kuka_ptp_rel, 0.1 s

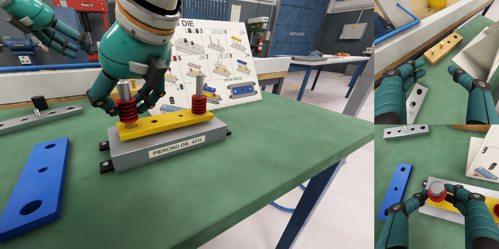R joints 104 31 -88 107 -124 53 -25, 450 140 948, 40 47 -79, 75 -66 0, 27, tips 0 -22 145, 12 22 147, -12 22 147. L joints 70 82 -56 99 -109 43 -61, 637 343 1029, 74 -18 -65, -23 -97 0, 44, tips 0 31 145, 12 -30 147, -12 -30 147. Torso joints 470. Base. Head 5 28. Camera 199 9 1049, 88 8 -47, 9 -100 0

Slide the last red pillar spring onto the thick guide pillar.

R: PTP_REL {A1 -0.43, A2 -0.24, A3 -0.21, A4 -0.15, A5 -0.61, A6 -0.09, A7 0.20}
R: GRIP(11.6)
L: GRIP(44.3)
